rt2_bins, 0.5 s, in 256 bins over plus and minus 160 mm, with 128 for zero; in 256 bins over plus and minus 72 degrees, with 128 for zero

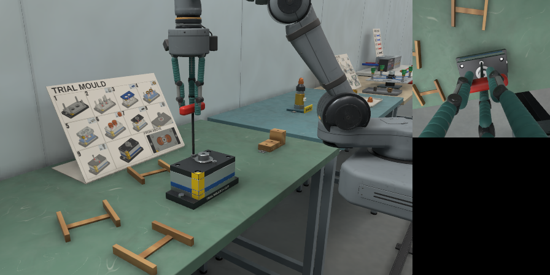R 509 285 222, 0 -1 -100, 54 -84 1, 29. Base. Camera -65 922 411, 60 -74 -30, -77 -63 -1

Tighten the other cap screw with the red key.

0 127 130 145 128 128 126 214 128 128 128
